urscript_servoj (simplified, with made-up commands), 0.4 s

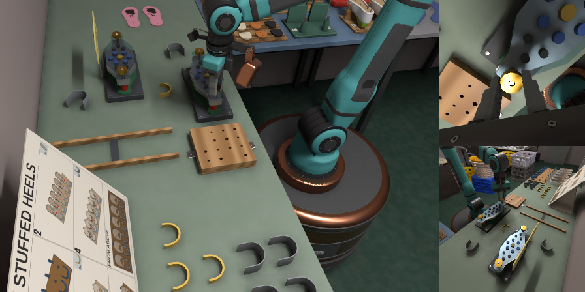R joints 33 -18 126 0 71 -146, 391 -218 865, 0 0 -100, -92 -38 0, 27. Camera 1024 349 1512, -53 -44 -72, -70 72 7
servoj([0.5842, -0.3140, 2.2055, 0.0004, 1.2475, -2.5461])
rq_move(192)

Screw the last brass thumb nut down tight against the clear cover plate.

servoj([0.5852, -0.3141, 2.2056, -0.0009, 1.2501, -1.6347])
rq_move(222)
